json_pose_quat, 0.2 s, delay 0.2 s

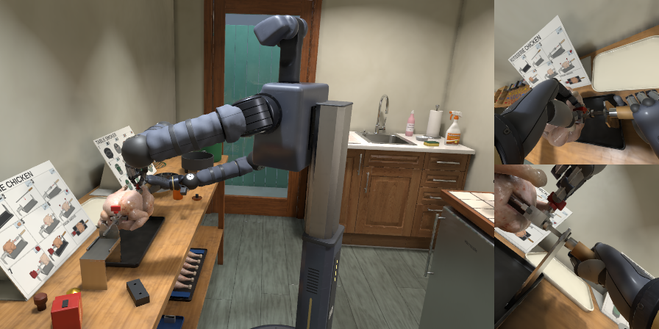R 630 133 81, 58 46 -67, 49 45 75, 0, tips 48 81 83, 20 40 67, 7 37 65, -9 35 64, -20 32 58. L 545 214 177, -1 -1 -100, -61 -79 1, 0, tips 12 -38 124, 16 -54 125, 7 -45 63, -10 -43 56, -22 -42 50. Base. Camera -395 1115 613, 45 -85 -27, -88 -48 4
{"right": {"position": [0.630, 0.133, 0.081], "rotation": [0.186, 0.379, 0.830, 0.364], "gripper": 0.000, "thumb": [0.048, 0.081, 0.083], "index": [0.020, 0.040, 0.067], "middle": [0.007, 0.037, 0.065], "ring": [-0.009, 0.035, 0.064], "little": [-0.020, 0.032, 0.058]}, "left": {"position": [0.545, 0.214, 0.177], "rotation": [0.005, 0.947, -0.323, -0.002], "gripper": 0.000, "thumb": [0.012, -0.038, 0.124], "index": [0.016, -0.054, 0.125], "middle": [0.007, -0.045, 0.063], "ring": [-0.010, -0.043, 0.056], "little": [-0.022, -0.042, 0.050]}, "base": [0.000, 0.000, 0.000]}

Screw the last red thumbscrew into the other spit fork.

{"right": {"position": [0.628, 0.132, 0.084], "rotation": [0.181, 0.373, 0.834, 0.364], "thumb": [0.046, 0.087, 0.076], "index": [0.021, 0.040, 0.060], "middle": [0.008, 0.040, 0.060], "ring": [-0.010, 0.039, 0.062], "little": [-0.019, 0.035, 0.056]}, "left": {"position": [0.546, 0.210, 0.177], "rotation": [0.004, 0.924, -0.383, -0.002], "thumb": [0.020, -0.066, 0.111], "index": [0.022, -0.027, 0.111], "ring": [-0.011, -0.043, 0.056]}}
